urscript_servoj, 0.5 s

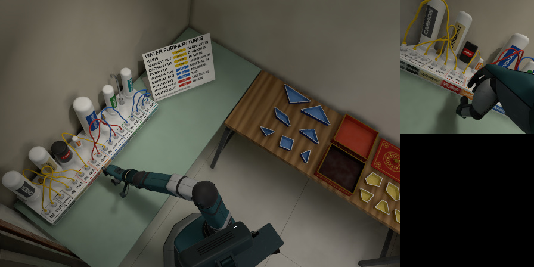R joints -30 15 120 -10 20, 543 314 102, 18 34 -92, 93 24 27, 16, tips 17 25 106, 17 68 107, 6 44 74. Torso joints 480. Base. Camera -12 351 1580, 32 -33 -89, -56 -82 11
servoj([-0.5320, 0.2532, 2.0998, -0.1730, 0.3429])
rq_move(214)
set_thumb([0.017, 0.025, 0.106])
set_index([0.017, 0.068, 0.107])
set_middle([0.006, 0.044, 0.074])
set_torso([0.480])
set_base([0.000, 0.000, 0.0000])

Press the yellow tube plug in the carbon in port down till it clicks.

servoj([-0.5190, 0.3754, 1.8675, 0.0277, 0.4218])
rq_move(216)
set_thumb([0.017, 0.026, 0.106])
set_base([0.000, 0.000, -0.0004])
